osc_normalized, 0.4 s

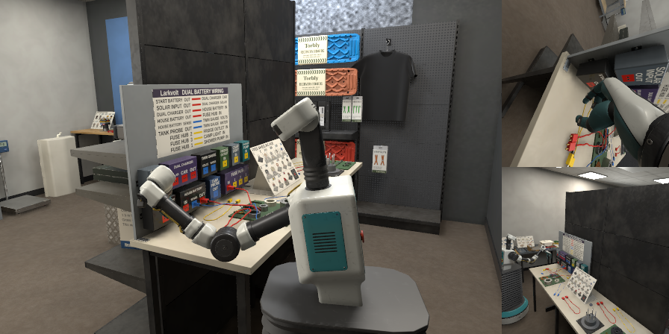R 605 -272 977, -29 -40 -87, 86 -52 -5, 17, tips 15 25 125, 15 69 126, 6 43 74, -10 40 66, -22 39 59. Base. Camera 10 952 1453, 22 -95 -21, -98 -22 -2

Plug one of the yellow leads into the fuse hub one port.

[-0.008, 0.004, 0.284, 0.000, 0.000, 0.000, 0.65, 0.000, 0.000, 0.000, 0.000, 0.000, 0.000, 0.000, 0.000, 0.000, 0.000, 0.000, 0.000, 0.000, 0.000, 0.000, 0.000, 0.000, 0.000]
